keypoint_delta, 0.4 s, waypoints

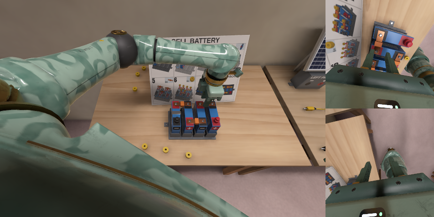R 476 418 58, 0 100 1, 5 1 -100, 52. L 173 479 337, 0 100 0, 3 0 -100, 32. Base. Camera 645, 0 85 53, 100 0 0

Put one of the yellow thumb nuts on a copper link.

R499500500 L362494425518500481483500516 B500500500
